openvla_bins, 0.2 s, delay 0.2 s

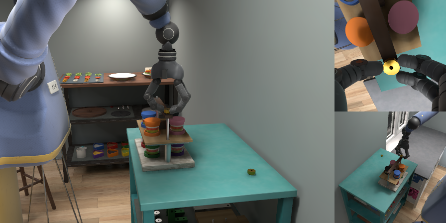R 0 0 1164, 0 96 28, 98 5 -19, 21, tips 0 -22 159, 15 21 161, -15 21 160. Base. Camera 530, 0 -96 -27

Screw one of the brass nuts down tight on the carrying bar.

128 128 128 126 156 136 6 128 132 126 128 126 126 128 126 128 128 128 128
